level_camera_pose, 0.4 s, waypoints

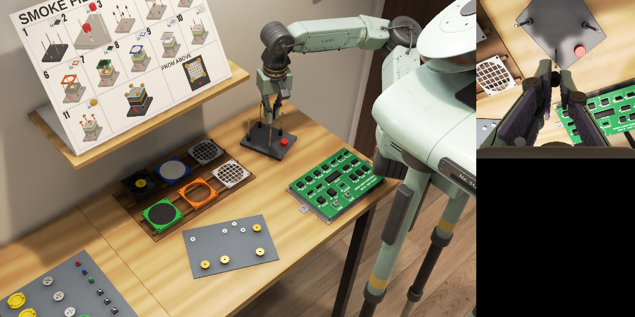R 101 1011 1164, 0 100 0, 95 0 31, 9. Base. Camera 1164, 0 71 70, 100 -1 0
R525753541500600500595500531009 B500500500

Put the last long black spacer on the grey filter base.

R526768541500600501595500531006
